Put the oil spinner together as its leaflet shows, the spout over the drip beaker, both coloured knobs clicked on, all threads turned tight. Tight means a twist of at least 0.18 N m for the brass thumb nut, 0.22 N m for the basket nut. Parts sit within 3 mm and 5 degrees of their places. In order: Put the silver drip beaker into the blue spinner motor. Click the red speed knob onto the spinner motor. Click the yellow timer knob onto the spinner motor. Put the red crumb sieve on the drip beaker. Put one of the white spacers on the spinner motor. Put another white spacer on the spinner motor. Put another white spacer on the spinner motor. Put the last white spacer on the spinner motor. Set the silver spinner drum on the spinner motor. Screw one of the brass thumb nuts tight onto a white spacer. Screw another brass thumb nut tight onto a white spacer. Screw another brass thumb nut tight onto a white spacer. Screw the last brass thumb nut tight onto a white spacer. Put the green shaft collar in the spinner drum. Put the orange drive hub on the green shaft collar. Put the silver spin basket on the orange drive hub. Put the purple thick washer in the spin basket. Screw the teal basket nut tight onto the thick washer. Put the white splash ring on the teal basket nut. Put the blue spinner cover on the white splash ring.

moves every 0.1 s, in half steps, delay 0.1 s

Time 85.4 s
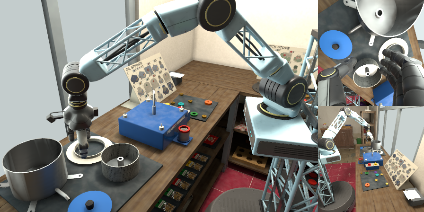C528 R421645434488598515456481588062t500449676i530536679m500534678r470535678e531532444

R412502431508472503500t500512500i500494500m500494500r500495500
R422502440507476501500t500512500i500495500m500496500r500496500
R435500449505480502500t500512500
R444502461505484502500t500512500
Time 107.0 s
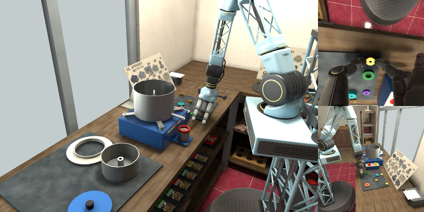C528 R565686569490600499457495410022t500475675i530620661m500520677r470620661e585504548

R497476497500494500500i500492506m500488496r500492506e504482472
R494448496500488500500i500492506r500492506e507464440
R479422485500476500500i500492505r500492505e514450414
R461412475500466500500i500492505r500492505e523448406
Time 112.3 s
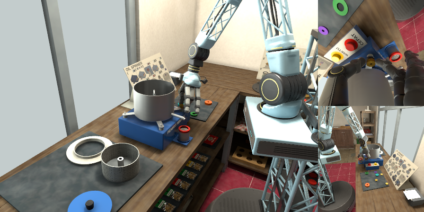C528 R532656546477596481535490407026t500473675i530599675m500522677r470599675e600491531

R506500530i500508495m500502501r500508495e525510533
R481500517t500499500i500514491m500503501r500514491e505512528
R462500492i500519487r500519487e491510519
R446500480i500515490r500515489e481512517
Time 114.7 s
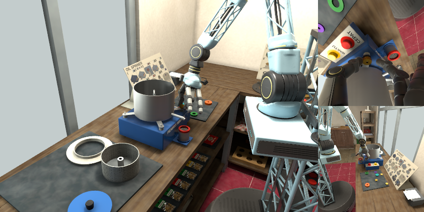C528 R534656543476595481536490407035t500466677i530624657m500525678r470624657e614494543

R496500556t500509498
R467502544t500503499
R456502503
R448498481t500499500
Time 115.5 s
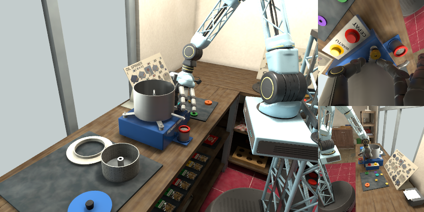C528 R524656542476595480535490407028t500473675i530624657m500525678r470624657e607496544

R548500495m500501500e531490491
R553502519e542496502
R561502516e544496501
R537500530t500508498e528504510
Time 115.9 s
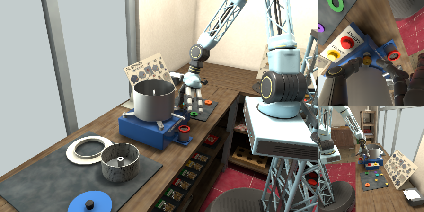C528 R532656543476595481536491407036t500466677i530624657m500525678r470624657e612494543

R497500555t500509498
R467502544t500503500
R454500504
R448498481t500499500
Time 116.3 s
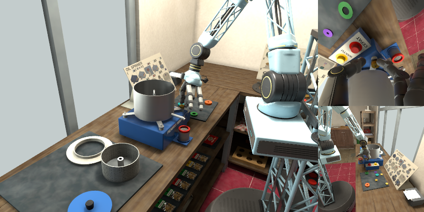C528 R531656550476595480536489407032t500474675i530624657m500529678r470624657e614496547

R440500482t500499500
R467502468m500490499
R504500444m500491499
R533498456m500497500
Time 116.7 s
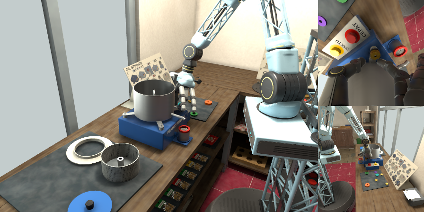C528 R523656543476595480536489407030t500473676i530624657m500526678r470624657e607497546

R546500496m500501500
R553502519
R563502517t500505499
R536500528t500508498
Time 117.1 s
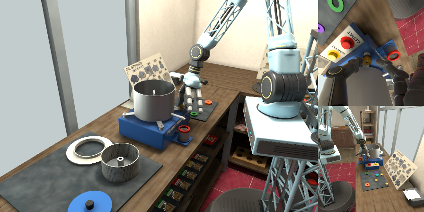C528 R532656543476595481536491407036t500466677i530624657m500525678r470624657e612494543

R496500556t500509498
R467502544t500503500
R456502503e464508507
R448498479t500499500e455502495
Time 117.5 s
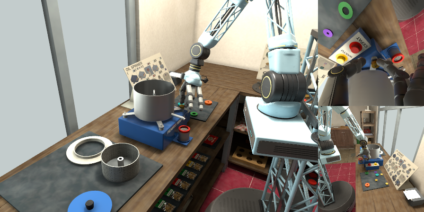C528 R531656550476595480536489407031t500474676i530624657m500528678r470624657e615496547

R437500485t500499500m500494499e454504498
R456502495m500491498e468506501
R484500498m500491498e487502499
Rm500497499
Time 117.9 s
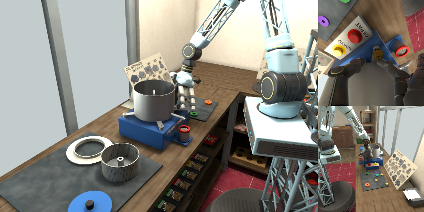C528 R522656547476595480536490407030t500473676i530624657m500526678r470624657e607497547

Rm500500501
R501500497m500502501
R510500472
R520500446
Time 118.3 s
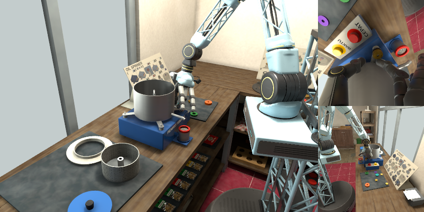C528 R522656546476595481535490407029t500473676i530624657m500525678r470624657e606497547

R533500460
R546500496
R555500518
R563502517
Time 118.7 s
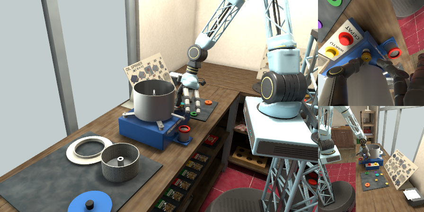C528 R530656542475595481536491407037t500465677i530624657m500525678r470624657e612494543

R535502531t500509498
R496500556t500509498
R467500544t500503499
R456500503
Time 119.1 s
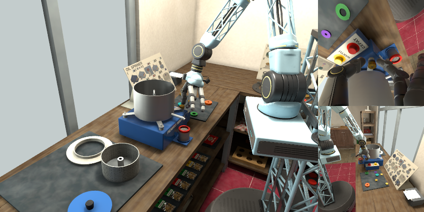C528 R533656550476595480536490407029t500473675i530624657m500525678r470624657e616496546

R447500481t500499501
R439500485
R467502468m500490498
R504500444m500491498e487484469
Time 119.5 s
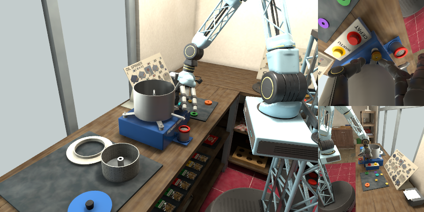C528 R523656547476595480536490407033t500472676i530624657m500529679r470624657e608497548

R534498457m500498500e512482471
R546500496e530490489
R553502519
R561502516t500505498m500501500
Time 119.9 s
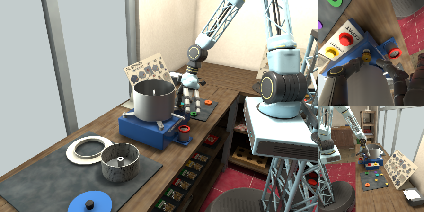C528 R529656542476595481536491407035t500466678i530624657m500525678r470624657e609495543

R536500528t500508498
R497500555t500509498
R467502544t500503499
R454500504t500500499
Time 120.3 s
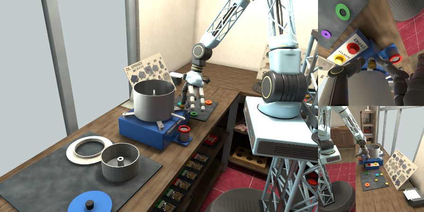C528 R533656550476595481536490407029t500473676i530624657m500525678r470624657e616495546

R448498481t500499500
R438500483m500494499
R464504467m500490498
R504500444m500491498
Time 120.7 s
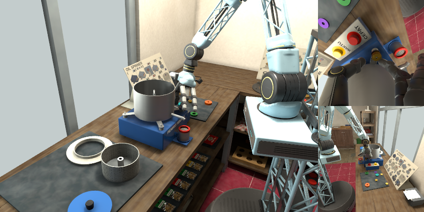C528 R523657545477595480536489407031t500473676i530624657m500527678r470624657e607497547

R535498455m500498499
R546500496m500501500
R553502519
R564502518
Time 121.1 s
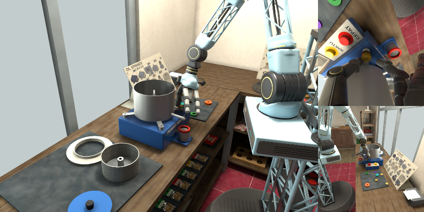C528 R528656541476595481536491407035t500467677i530624657m500525677r470624657e609495544

R538500529t500508498e526502506
R497500555t500508498e504512520
R466500543t500503499
R456500503t500501500
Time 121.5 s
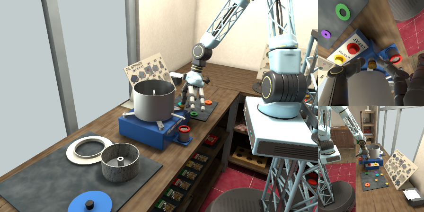C528 R532657550476595480536490407029t500473675i530624657m500526678r470624657e614496547

R448500481t500499500
R438500481
R463502468m500490499
R504500444m500491499
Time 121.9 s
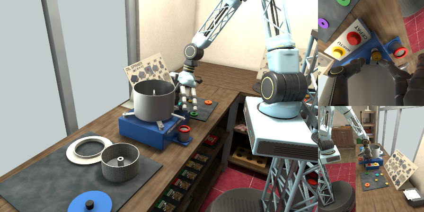C528 R523657546476595480536490407033t500473675i530624657m500529678r470624657e608497547

R534498457m500498500
R546500496
R553502519t500501500
R563502515497500499500t500505499m500501500
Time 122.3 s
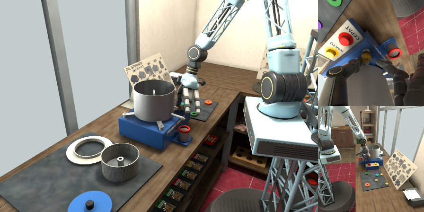C528 R530657542476595481536491407036t500465677i530624657m500525678r470624657e612495544

R535500516499486498500t500509499m500501500
R492502527500470496500t500509498
R466506523501458493500t500504499
R467506503502452495500t500501500e475532548
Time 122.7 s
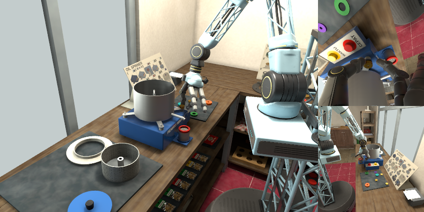C528 R533657546480595478549490413029t500473676i530624657m500525678r470624657e615496547

R477502492503462497500t500499500e488526538
R490502496502478499500e498518525
Re501508513
R499500498
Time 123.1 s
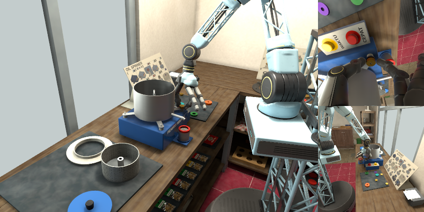C528 R529658545488596475568490427029t500473676i530624657m500525678r470624657e611502555

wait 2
R499500498
Rt500501500m500498500
R499498498t500504500m500495500
R499498498t500508500
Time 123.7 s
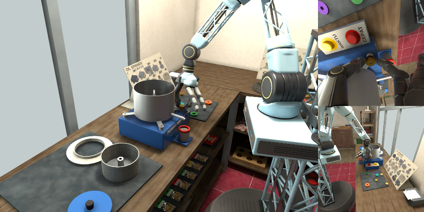C528 R529658545487596475567490427029t500473675i530624657m500525678r470624657e611502556

Rt500504500m500495500
Rt500501500m500499500
Rt500509496i500497503m500484494r500497503
Rt500519492i500493506m500469486r500493506
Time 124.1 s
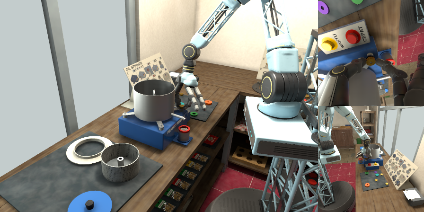C528 R529657545487596475567490427024t500475676i530624657m500522679r470624657e611502555

Rt500527488i500493506m500460479r500493506
Ri500492506m500462479r500492506
R500500500500510500500t500527488i500492506m500461479r500492506
R500500500500522500500i500492506r500492506
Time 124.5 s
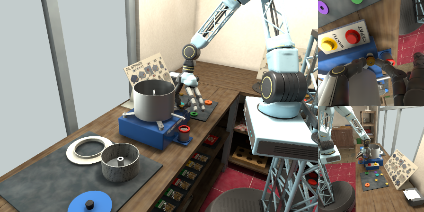C528 R529658545487596475567490426020t500477675i530616664m500520677r470616664e611502555

R502498499500528500500i500492505r500492505
R502500499500528500500i500492505r500492505
R500500500500528500500i500492505r500492505
R499498498500528500500i500492505r500492505
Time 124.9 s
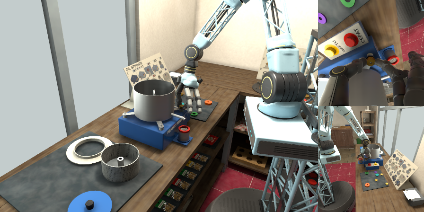C528 R529658545483596478551490415019t500477675i530606671m500520677r470606671e611499552

R500498500500518500500
hold
R500500500
hold
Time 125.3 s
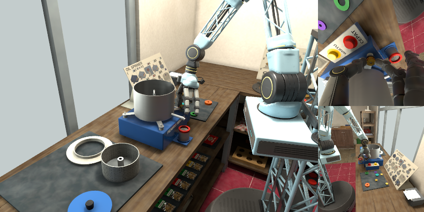C528 R529658544480596480542490410019t500477675i530600675m500520678r470600675e610498549

R500498500500502500500
R500498500500510500500
R500498500500518500500
R500498500500520500500
R500498500500520500500
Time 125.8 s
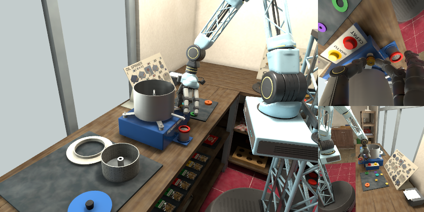C528 R529658544479596482536490407019t500477675i530599675m500520677r470599675e610497547

hold
hold
hold
hold
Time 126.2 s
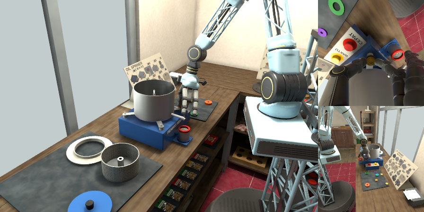C528 R529658544478596483529490405019t500477675i530599675m500520678r470599675e609496545

R500500500500498500500t500520492m500469486
R500500500501494502500t500507498m500489497
Rt500499500m500500501
Rm500501500
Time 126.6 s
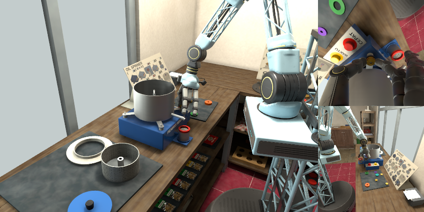C528 R529658544478596483531491405020t500477675i530599675m500520678r470599675e610496546

hold
R500500500t500499500m500500499
Rt500497499m500502499
Rt500495500i500508495m500505499r500508495
Rt500495500i500514491m500506499r500514491
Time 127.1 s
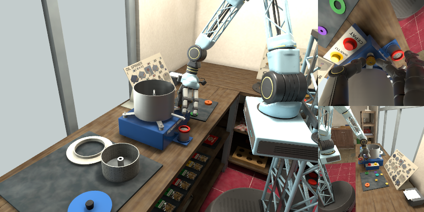C528 R529657544477596483531491405026t500474675i530600675m500523678r470600675e610496546

R500492500i500515490m500503500r500519487
R500474500i500515489m500502501r500515489
R501462502i500512491r500511491
R505466507i500509493r500507494
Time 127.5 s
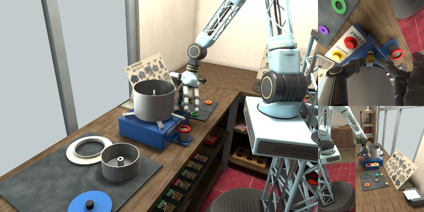C528 R529654545477596483531491405035t500470675i530617663m500528678r470618662e611495544

R510474519499502498500i500505496
R518478542498508496500r500503498
R525480565498518494500i500502499
R529482590499532492500
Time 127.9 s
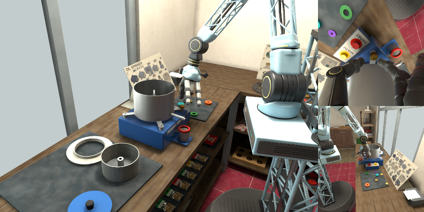C528 R531648551478596484527490404035t500470675i530624658m500528678r470625657e616492540

R527486606498544490500
R517496612499554487500
R504508613498562486500
R489520609501566487500
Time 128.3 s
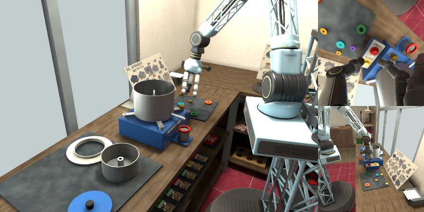C528 R536646573481598489492487401035t500470675i530624658m500528678r470625657e617493541

R478528603501568487500
R466538595502568488500
R458546590504564490500
R450556582506560493500
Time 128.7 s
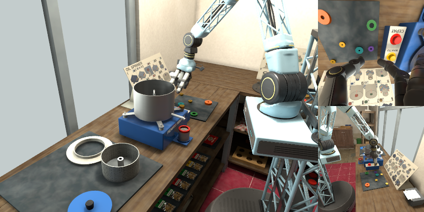C528 R531653595486599496445489417035t500470675i530624658m500528678r470625657e605498549

R447566575507556495500
R452578562505546496500
R460582545505534496500
R477572523506522498500
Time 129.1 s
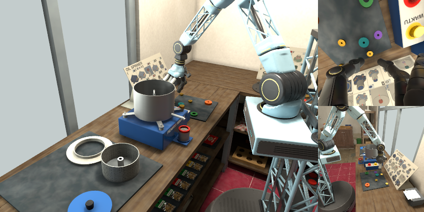C528 R521670611491600502417494445035t500470675i530624658m500528678r470625657e583513560

R491554504504510500500
R498530496
R501510497503500501500
hold
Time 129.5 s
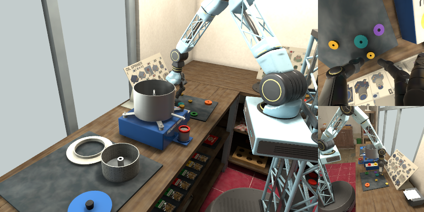C528 R520677612491600504414495449035t500470675i530624658m500528678r470625657e579517562

hold
R499520498t500501501m500499500
R499538498t500501500m500496499
R500540500t500505499i500498501m500491498r500497502
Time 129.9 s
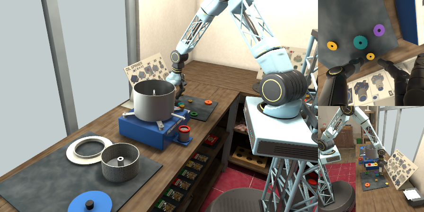C528 R520680611491599505414495449035t500470676i530624658m500528678r470625657e578517562

R501530502t500502500i500501499m500498500r500500499
R502518499t500505500m500497500r500501499
R500510500t500507501m500497501
Rt500504500
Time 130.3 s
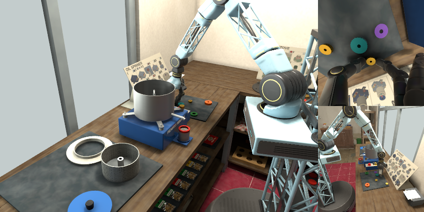C528 R520686611491599505414495449027t500473675i530622660m500523678r470625657e575521565

Rt500501500m500501500
Rt500502499i500501499m500494498r500498502
Rt500506498i500498502m500489496r500494505
Rt500509497i500493505m500485495r500493506
Ri500491507r500493506
